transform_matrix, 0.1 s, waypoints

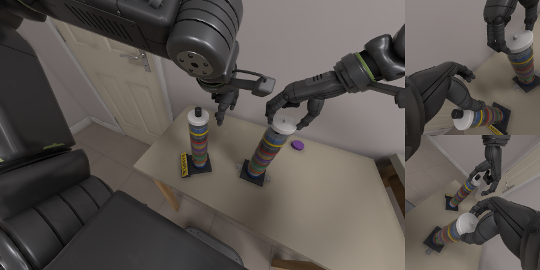R 416 -36 270, 0 0 -100, -1 100 0, 47, tips 13 10 105, 21 69 105, 5 70 105, -9 35 47, -18 35 43. L 382 100 273, 0 0 -100, -100 0 0, 54, tips 12 -6 105, 20 -72 105, 5 -73 105, -8 -34 55, -18 -32 50. Base. Camera 123 35 488, 59 29 -75, 44 -90 0
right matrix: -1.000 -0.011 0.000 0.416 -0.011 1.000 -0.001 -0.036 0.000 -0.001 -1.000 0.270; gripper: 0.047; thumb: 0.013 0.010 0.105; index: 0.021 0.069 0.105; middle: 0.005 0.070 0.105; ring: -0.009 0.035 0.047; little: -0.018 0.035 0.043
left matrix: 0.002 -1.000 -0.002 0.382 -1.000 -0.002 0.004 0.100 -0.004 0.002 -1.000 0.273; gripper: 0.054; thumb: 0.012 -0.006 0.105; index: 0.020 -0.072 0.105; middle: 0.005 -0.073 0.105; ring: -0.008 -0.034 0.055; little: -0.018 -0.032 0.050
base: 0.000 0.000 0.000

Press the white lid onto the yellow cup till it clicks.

right matrix: -1.000 0.000 0.000 0.417 0.000 1.000 -0.005 -0.036 0.000 -0.005 -1.000 0.261; gripper: 0.032; thumb: 0.017 0.051 0.091; index: 0.018 0.048 0.101; middle: 0.005 0.049 0.099; little: -0.018 0.034 0.043
left matrix: -0.002 -1.000 -0.002 0.382 -1.000 0.002 -0.005 0.100 0.005 0.002 -1.000 0.273; gripper: 0.055; thumb: 0.013 -0.006 0.105; index: 0.020 -0.073 0.105; middle: 0.005 -0.072 0.105; little: -0.018 -0.033 0.049
base: 0.000 0.000 0.001
